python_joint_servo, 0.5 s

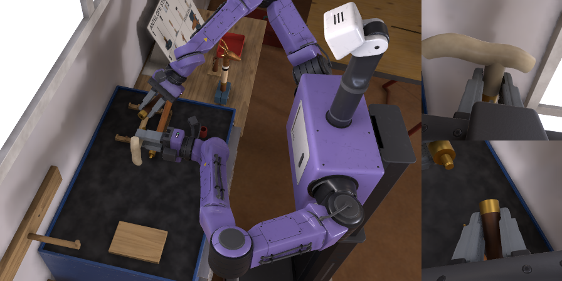R joints 141 46 45 114 88 40 -11, 571 -127 219, 58 38 -72, 78 -50 36, 24. L joints 98 28 74 118 -30 92 -14, 578 -8 233, 98 -21 -1, 0 -2 100, 25. Torso joints 833. Base. Camera 428 750 1237, -4 -60 -80, -100 -1 6
right.servo_j([2.463, 0.804, 0.787, 1.994, 1.530, 0.691, -0.198])
right.gripper.move(0.024)
left.servo_j([1.711, 0.497, 1.284, 2.063, -0.522, 1.604, -0.238])
left.gripper.move(0.025)
torso.move(0.833)
base.move(0.000, 0.000, 0.000)

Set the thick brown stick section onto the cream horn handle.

right.servo_j([2.306, 0.823, 0.984, 1.895, 1.854, 0.742, -0.831])
right.gripper.move(0.000)
left.servo_j([1.710, 0.486, 1.288, 2.060, -0.521, 1.626, -0.238])
left.gripper.move(0.015)
